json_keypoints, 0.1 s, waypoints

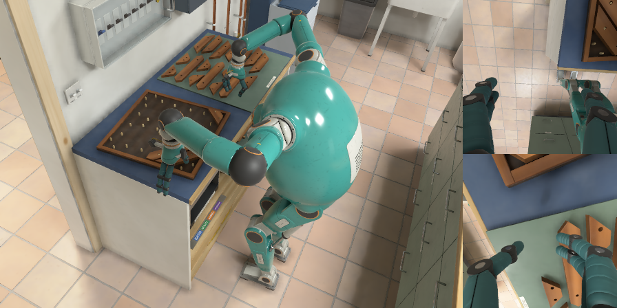R 402 -289 69, 3 -1 -100, 98 -20 3, 50, tips 0 -34 146, 12 33 147, -12 33 147. L 301 415 225, 0 -1 -100, 0 -100 1, 126, tips 0 75 145, 12 -74 147, -12 -74 147. Base. Camera -177 1136 1209, 26 -65 -71, -90 -43 6
{"right": {"points": [397.9, -287.4, 188.7, 367.4, -281.9, 67.6, 436.1, -295.6, 69.9], "thumb": [0.0, -33.9, 145.8], "index": [11.5, 33.3, 146.7], "middle": [-11.5, 33.1, 147.0]}, "left": {"points": [300.7, 415.6, 344.5, 300.9, 341.6, 225.1, 300.9, 487.7, 223.9], "thumb": [0.0, 75.1, 145.4], "index": [11.5, -74.0, 146.6], "middle": [-11.5, -74.0, 146.6]}, "base": [0.0, 0.0, 0.000]}

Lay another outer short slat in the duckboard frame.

{"right": {"points": [396.1, -353.4, 188.7, 365.1, -348.6, 67.6, 434.3, -361.5, 69.9], "thumb": [0.0, -33.9, 145.9], "index": [11.5, 33.8, 146.8], "middle": [-11.5, 32.8, 147.0]}, "left": {"points": [301.5, 414.5, 344.7, 301.5, 341.4, 224.7, 301.5, 487.5, 224.7]}, "base": [0.0, -0.5, 0.000]}
